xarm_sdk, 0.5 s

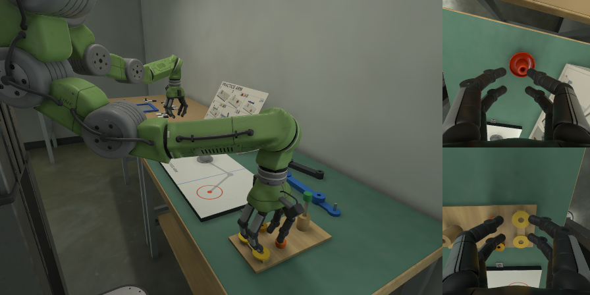R 417 -396 58, 0 0 -100, -100 0 0, 41, tips 18 -28 147, 18 28 147, -18 28 147, -18 -28 147. L 531 518 111, 0 0 -100, 98 17 0, 34, tips 18 25 147, 18 -25 147, -18 -25 147, -18 25 147. Base. Camera 103 -745 461, 45 81 -38, 88 -48 2
right.set_servo_cartesian([416.5, -396.4, 58.0, 179.8, -0.1, -90.2])
right.set_gripper_position(276)
right.move_thumb(18.4, -28.5, 146.5)
right.move_index(18.4, 28.4, 146.6)
right.move_middle(-18.4, 28.4, 146.7)
right.move_ring(-18.4, -28.5, 146.7)
left.set_servo_cartesian([530.9, 518.0, 111.0, -179.7, 0.0, 100.0])
left.set_gripper_position(227)
left.move_thumb(18.4, 25.0, 146.8)
left.move_index(18.4, -24.7, 146.6)
left.move_middle(-18.4, -24.7, 146.6)
left.move_ring(-18.4, 24.8, 146.6)
base.move(0.0, 0.0, 0.0)

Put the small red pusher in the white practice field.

right.set_servo_cartesian([412.8, -397.9, 59.1, 180.1, 0.0, -90.2])
right.set_gripper_position(280)
right.move_index(18.4, 28.7, 146.7)
right.move_middle(-18.4, 28.7, 146.7)
right.move_ring(-18.4, -28.8, 146.7)
left.set_servo_cartesian([525.4, 515.7, 103.5, -180.1, 0.0, 100.0])
left.set_gripper_position(231)
left.move_index(18.4, -24.9, 146.8)
left.move_middle(-18.4, -24.9, 146.8)
left.move_ring(-18.4, 25.0, 146.8)
base.move(-0.4, 0.0, 0.0)
